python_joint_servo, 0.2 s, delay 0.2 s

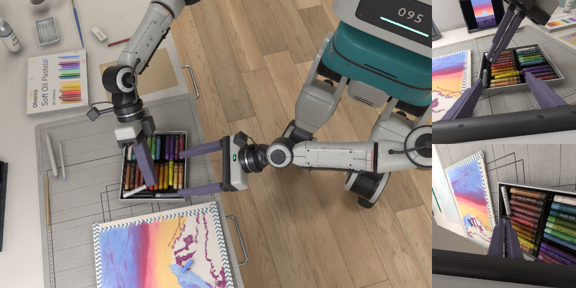R joints 51 60 -55 70 -75 57 -124, 595 -373 53, 43 48 -76, -75 -29 -60, 4. L joints 63 -14 -98 53 -155 15 -131, 535 -314 36, 45 -77 -45, -86 -50 0, 95. Torso joints 300. Camera 872 -13 1048, -39 -24 -89, -50 87 -1
right.servo_j([0.888, 1.051, -0.954, 1.214, -1.307, 0.999, -2.161])
right.gripper.move(0.004)
left.servo_j([1.093, -0.236, -1.717, 0.921, -2.712, 0.255, -2.287])
left.gripper.move(0.095)
torso.move(0.300)

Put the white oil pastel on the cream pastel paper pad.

right.servo_j([1.103, 0.955, -1.113, 1.229, -1.688, 1.175, -2.070])
right.gripper.move(0.019)
left.servo_j([1.101, -0.250, -1.761, 0.894, -2.666, 0.260, -2.294])
torso.move(0.299)
